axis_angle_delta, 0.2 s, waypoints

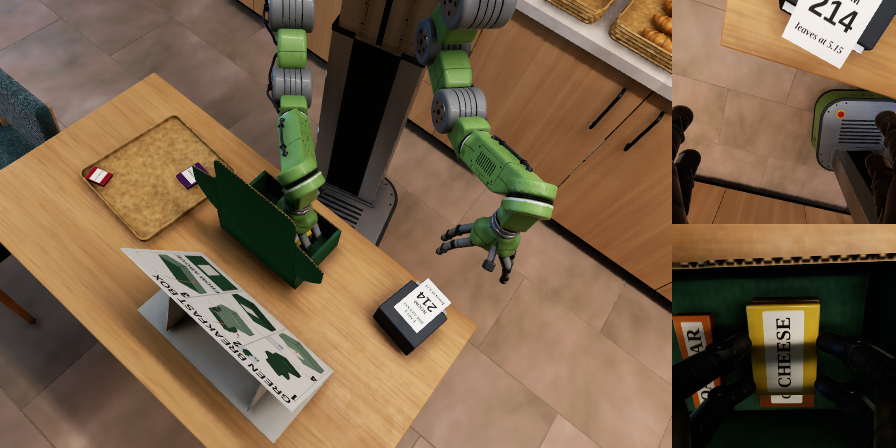R 482 30 52, -1 -1 -100, 27 96 -1, 45, tips 18 -30 147, 18 31 147, -18 31 146, -18 -30 146. L 405 427 172, 0 0 -100, 0 -100 0, 126, tips 18 74 147, 18 -74 147, -18 -74 147, -18 74 147. Base. Camera 966 220 1084, -47 -10 -88, -41 90 12

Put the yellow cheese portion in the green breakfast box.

right position: 0.0 0.0 -1.9; rotation: 0.60 -0.80 -0.01 0.5; gripper: 3.1; thumb: 0.0 0.9 -0.2; index: 0.0 -1.4 -0.3; middle: 0.0 -1.3 -0.3; ring: 0.0 1.2 -0.3
left position: 0.0 0.0 0.0
base: 0.0 0.0 0.0
